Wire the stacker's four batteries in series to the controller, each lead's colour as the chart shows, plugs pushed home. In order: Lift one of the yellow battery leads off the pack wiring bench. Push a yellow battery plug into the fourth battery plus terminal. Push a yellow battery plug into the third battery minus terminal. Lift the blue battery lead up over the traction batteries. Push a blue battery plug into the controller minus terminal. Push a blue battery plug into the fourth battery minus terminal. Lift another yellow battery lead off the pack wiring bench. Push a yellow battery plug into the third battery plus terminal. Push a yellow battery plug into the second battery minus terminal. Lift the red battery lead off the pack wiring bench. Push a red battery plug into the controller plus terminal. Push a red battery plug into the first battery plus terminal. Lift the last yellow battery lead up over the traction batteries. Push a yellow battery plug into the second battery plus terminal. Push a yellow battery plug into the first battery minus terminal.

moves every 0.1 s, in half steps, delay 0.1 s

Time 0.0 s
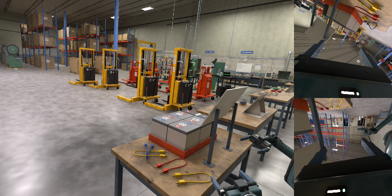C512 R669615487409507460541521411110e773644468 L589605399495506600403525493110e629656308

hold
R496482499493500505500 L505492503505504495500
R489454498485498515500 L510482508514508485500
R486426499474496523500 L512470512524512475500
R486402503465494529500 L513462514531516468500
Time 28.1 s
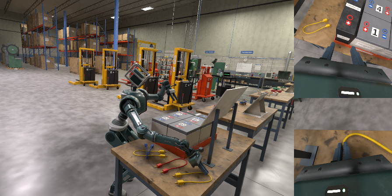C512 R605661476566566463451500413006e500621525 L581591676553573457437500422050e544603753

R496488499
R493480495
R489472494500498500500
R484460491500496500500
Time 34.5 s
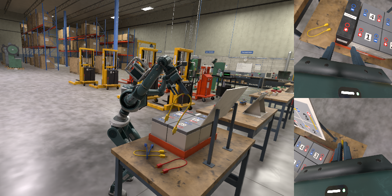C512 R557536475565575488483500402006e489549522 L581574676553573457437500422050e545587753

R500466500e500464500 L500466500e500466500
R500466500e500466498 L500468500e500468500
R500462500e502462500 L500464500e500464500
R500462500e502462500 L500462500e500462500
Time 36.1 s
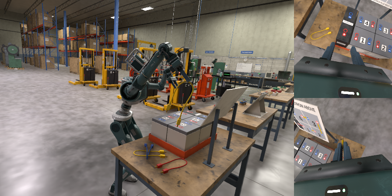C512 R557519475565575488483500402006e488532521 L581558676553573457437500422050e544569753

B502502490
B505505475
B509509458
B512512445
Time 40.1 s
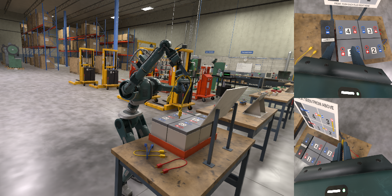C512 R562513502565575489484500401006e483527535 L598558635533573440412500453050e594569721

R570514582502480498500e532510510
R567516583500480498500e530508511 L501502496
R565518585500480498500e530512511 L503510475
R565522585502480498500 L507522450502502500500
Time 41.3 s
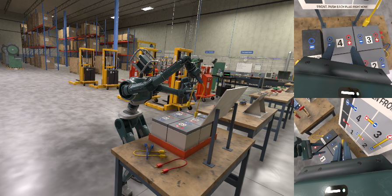C512 R603529555567571520529500404006e507537544 L605575596528576441410500457050e597575692

R537528554500484498500e531512523 L515536416
R531524545502488500500e524510520 L510528435500502500500
R525518536502490498500 L505514464
R519512527500492498500
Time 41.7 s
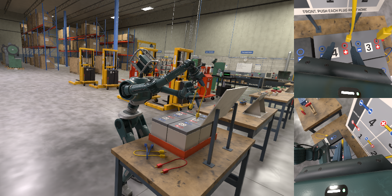C512 R611535566566570528539500408006e513540549 L607583579526577442409500459050e595576678

R514508518
R508506511500498500500
hold
hold
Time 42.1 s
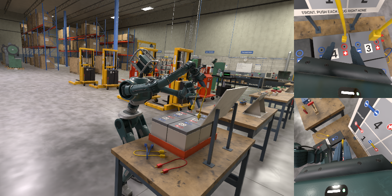C512 R613537569565570530542500409006e516541552 L608582579526577441409500459050e595577677

R500498500
hold
hold
hold
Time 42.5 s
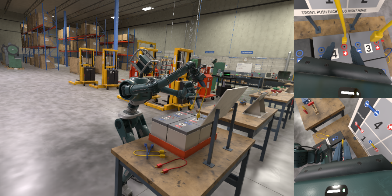C512 R613537570565570530542500409006e516541552 L608582579526577441409500459050e595577677

hold
hold
hold
hold
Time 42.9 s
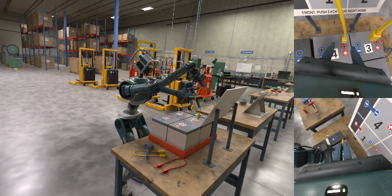C512 R613537570565570530542500409006e516541552 L608582579526577441409500459050e595577677

hold
hold
hold
hold
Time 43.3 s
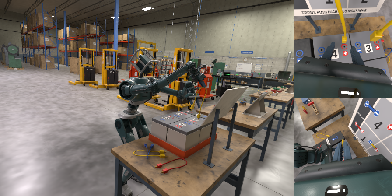C512 R613537570565570530542500409006e516541552 L608582579526577441409500459050e595577677

hold
hold
hold
hold
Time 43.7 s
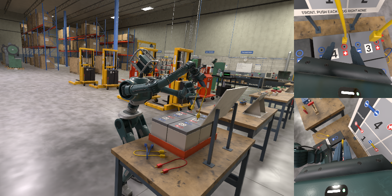C512 R613537570565570530542500409006e516541552 L608582579526577441409500459050e595577677

hold
hold
hold
hold
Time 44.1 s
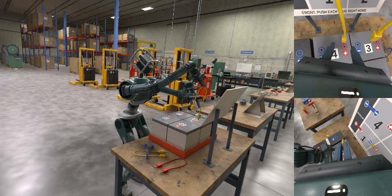C512 R613537570565570530542500409006e516541552 L608582579526577441409500459050e595577677

R500512500 L499530492
R500524500 L497558486
R500528500 L497568482
R498524500 L497560484
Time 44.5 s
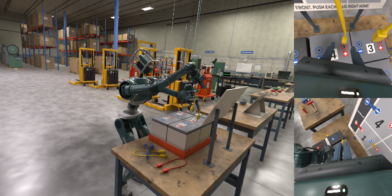C512 R613540569565570530542500409006e515543551 L607590577526577441409500459050e594580677

R498516500 L498550488
R500508500 L498542490
R500504500 L497524494
R500502500
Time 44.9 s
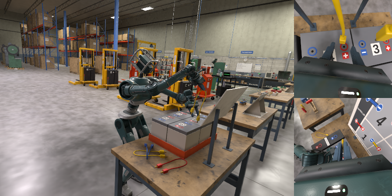C512 R613543570565570530542500409006e515545549 L607600574526577441409500459050e592585676

L500498500
hold
hold
hold
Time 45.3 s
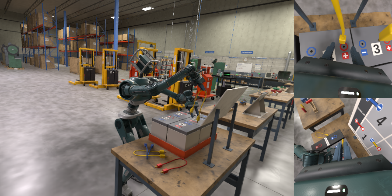C512 R613543569565570530542500409006e515546549 L607601574526577441409500459050e592586676

hold
hold
L502500498500502500492
L511504484
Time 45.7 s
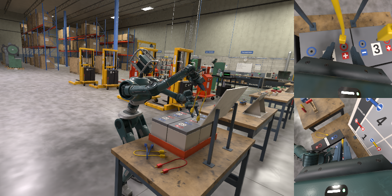C512 R613543570565570530542500409006e515546549 L607601574526577441409500459050e592586676

L519508470500500500500
L520510468
L518508474
L510504486
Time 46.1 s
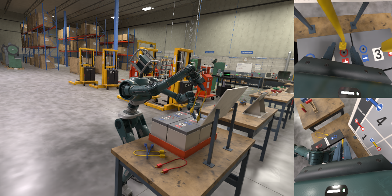C512 R613543569565570530542500409006e515546549 L611602569526577441409500460042e591585672

hold
hold
hold
hold
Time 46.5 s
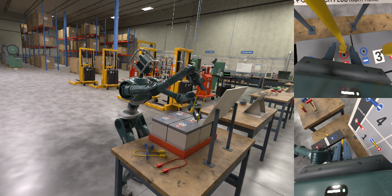C512 R613543570565570530542500409006e515546549 L611602567526577441409500460042e590585670

hold
hold
L500500500500500500460
L500500500500500500460
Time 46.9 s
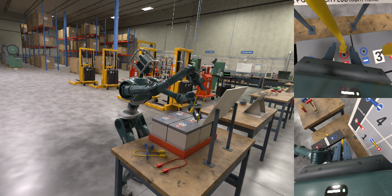C512 R613543570565570530542500409006e515546549 L611602567526577441409500460042e590585670

L500500500500500500460
hold
hold
hold
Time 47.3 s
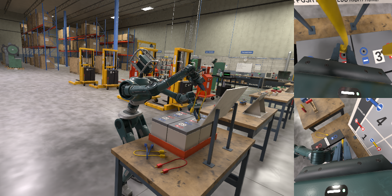C512 R613543570565570530542500409006e515546549 L611602567526577441409500460019e590585670

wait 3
L500504500
hold
hold
R498504500 L498498502
R494506503 L494494503498500500500
R493506503 L481490508493500497500
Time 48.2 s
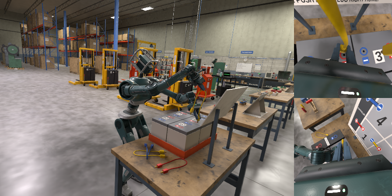C512 R613543570565570530542500409006e515546549 L611602568526577441409500460019e590585671

R491506504 L470494514491500496500
R493506503 L478500512493500497500
R492506501 L493504503
R493508503 L500512500e501502504
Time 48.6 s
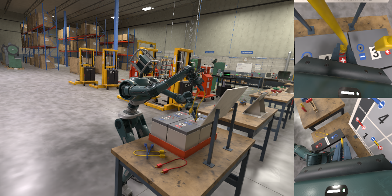C512 R611545570565569530542500409006e513548547 L607601570528573437409500459019e591588675

R493508503 L498516498e501502506
L500510500
hold
R500500498
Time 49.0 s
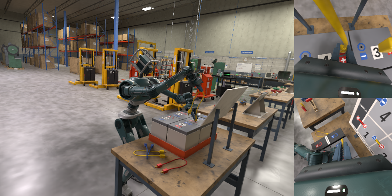C512 R610546571565570530542500409006e512549546 L607604570528573437409500459019e591588675

hold
hold
hold
hold
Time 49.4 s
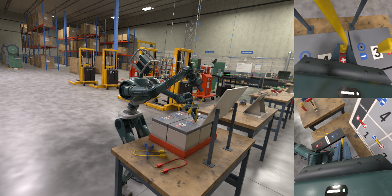C512 R610546571565570530542500409006e512549546 L607604570528573437409500459019e591588675

hold
hold
hold
L500518498
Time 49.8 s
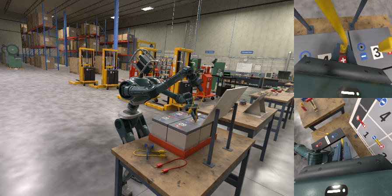C512 R610546571565570530542500409006e512549546 L607604570528573437409500459019e591588675

L501532496
L503538493
L503538493
L505538493
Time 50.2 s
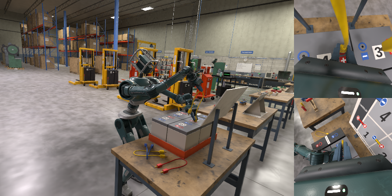C512 R610546571565570530542500409006e512549546 L607606570528572437409500459019e590589676

L503528493
L502516498
L498506502
L498500502
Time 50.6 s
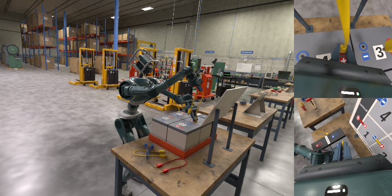C512 R610546571565570530542500409006e512549546 L607607570528572437409500459019e590590676

L498496502
hold
hold
hold
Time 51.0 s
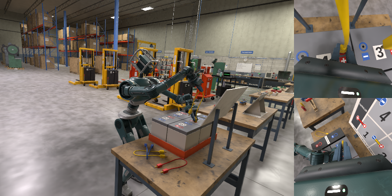C512 R610546571565570530542500409006e512549546 L607607569528573437409500459019e590590676

hold
hold
hold
hold
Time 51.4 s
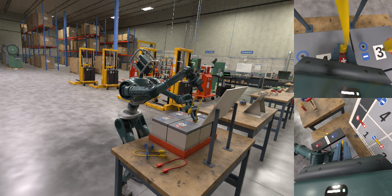C512 R610546571565570530542500409006e512549546 L607607569528573437409500459019e590590676

hold
L498496502500500500531
hold
hold
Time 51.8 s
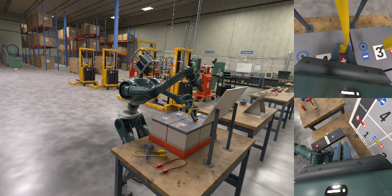C512 R610546571565570530542500409006e512549546 L607607570528573437409500459024e590590676

hold
hold
hold
hold
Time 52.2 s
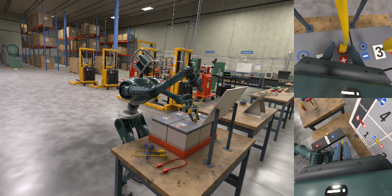C512 R610546571565570530542500409006e512549546 L607606570528573437409500459050e590590676

R501502496
R502506489 L498498502
R503510483 L495482515
R504512477 L487464529
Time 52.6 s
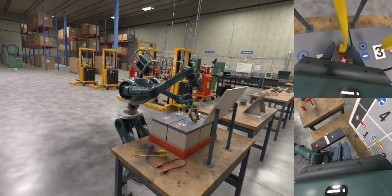C512 R610547570565570530542500409006e512549546 L607606570528573437409500459050e590590676

R503514475 L475446539500498500500
R505516473 L460436538502494500500
R505518473 L446446504502486502500
R505516475 L434464464504478501500
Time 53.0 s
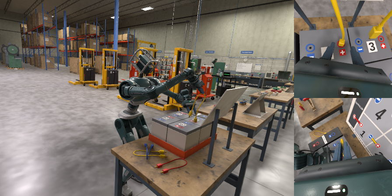C512 R611550565565570530542500409006e512551545 L601596577529573438409500458050e592587680

R504514477 L437466437504474501500e475462399
R501510486 L450456430504474501500
R501504494 L468456439504478501500
L480464449502486502500
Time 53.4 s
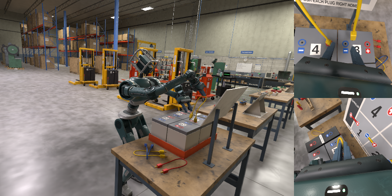C512 R612552560565570530542500409006e512552545 L590589568537575445417500445050e588579661

L492478469500492502500
hold
L502498500500500500500
hold
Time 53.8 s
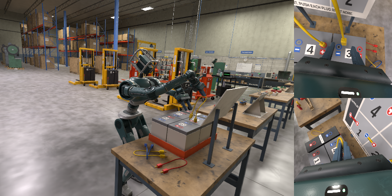C512 R612553560565570530542500409006e512552545 L586582559541577450423500437050e583574651

L500500500
hold
R500502500 L502504500
R504506499 L512524490
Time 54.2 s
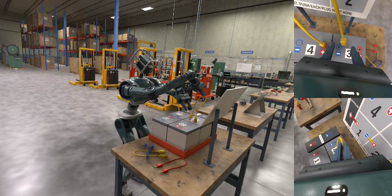C512 R612553560565570530542500409006e512552545 L586582559541577450422500437050e583573651

R509512496 L524548477502500502500
R513516495 L529560472505500503500
R513520495 L530556474
R514520497 L528550476502502502500
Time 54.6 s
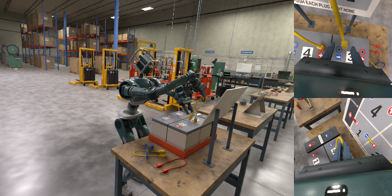C512 R614555559565569530542500409006e513553545 L591591555540578452422500437050e582576650

R514522497 L525548479502502502500
R514524497 L521540482502500502500
R512526498 L517532485
R507526497 L511520492500500502500
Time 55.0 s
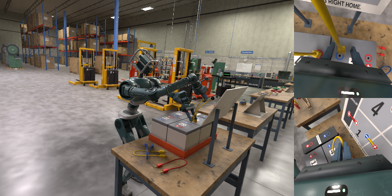C512 R617559559565569530542500409006e514555547 L596601551538579453422500437050e579579648

R502526498e497510494
R500516500e497502494 L500500500500500500500
hold
hold
